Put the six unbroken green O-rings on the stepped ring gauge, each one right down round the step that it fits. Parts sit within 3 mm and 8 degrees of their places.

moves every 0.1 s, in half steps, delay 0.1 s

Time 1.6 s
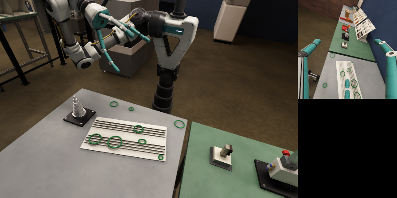C539 R491546376577547456445511417175t500404700i583548700m417548700e416590445

R503498501
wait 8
R504502498503500501500
R501522481514504504500t500506500i495497500m505497500
R499546460528508510500t500512500i490494500m510494500
R497564443541514514500t500512500i490494500m510494500
R496572437551518519500t500511500i491495500m509495500
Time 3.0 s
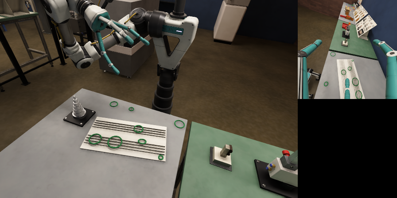C539 R490550374575551458444515419166t500410700i578545700m422545700e416589444

R497570438553522519500t500511500i490495500m510495500
R499566442551524520500t500511500i490495500m510495500e490438464
R500560448547526520500t500511500i491495500m509495500e493440465
R498554454544528520500t500511500i491494500m509494500e493438470
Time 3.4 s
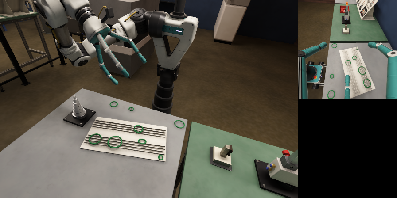C539 R489564363564570469433532433136t500426700i565538700m435538700e416580436

R499552455540528520500t500511500i491494500m509494500e497442468
R500548457537528519500t500511500i490494500m510494500e503450467
R501548459533528519500t500511500i490494500m510494500e507454467
R500544462530528518500t500511500i490494500m510494500e508454469
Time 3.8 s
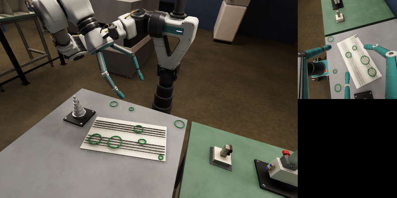C539 R487574356551584479420538454109t500440700i553531700m447531700e415570430

R500542462525526518500t500511500i490494500m510494500e511460469
R499542464523526517500t500510500i490495500m510495500e513462468
R502540465520524517500t500509499i489494499m511494499e512462471
R501540468518524517500t500501500i499500500m501500500e515468472
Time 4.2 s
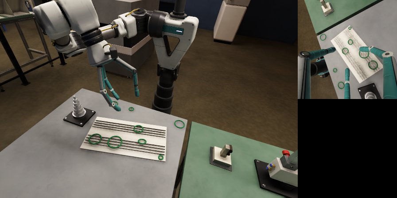C539 R486583350539591488410535474080t500454700i541523700m459523700e418562423

R502536470517522516500t500505499i494497499m506497499
R500536470515522515500t500499500i502501500m498501500
R500534470512520514500
R499534473511518512500
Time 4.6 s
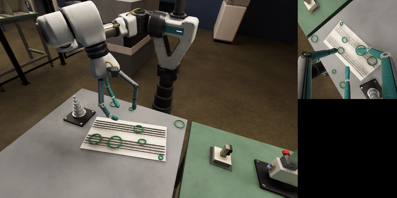C539 R485590344529595493405528490067t500460699i534520699m466520699e421558418

R500532475508514511500
R501530477507514510500e515488481
R502528478507512510500e512482485
R500524479505512509500e510480485
